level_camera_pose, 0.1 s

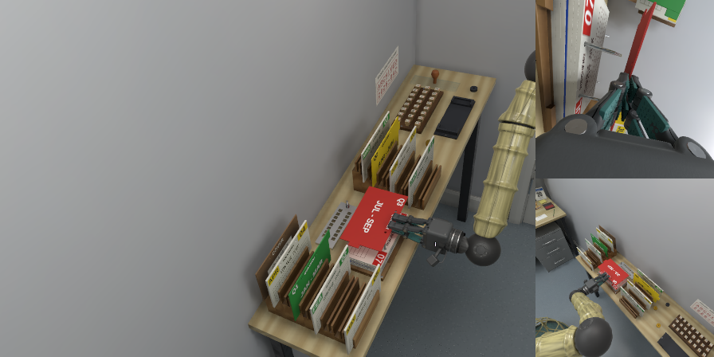R 157 1206 990, -87 0 50, -1 -100 -1, 2. Base. Camera 1317, -12 70 71, 99 17 0
R539802497413500550499400499002 B500500500

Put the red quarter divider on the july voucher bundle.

R539805496413500550500400500000
